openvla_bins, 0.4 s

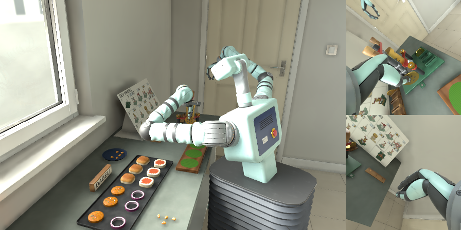R 258 -247 1879, -1 93 36, -91 -16 39, 5, tips 12 31 105, 18 48 105, 3 48 105. L 96 11 1598, 0 91 42, -26 40 -88, 0, tips 13 -32 104, 19 -42 105, 4 -43 105. Base. Camera 1531, 1 -93 -36

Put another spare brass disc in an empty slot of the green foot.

128 128 128 128 128 128 16 128 128 128 128 128 128 128 128 128 173 112 158 128 128 128 0 128 128 128 128 128 128 128 128 128 128 128 128
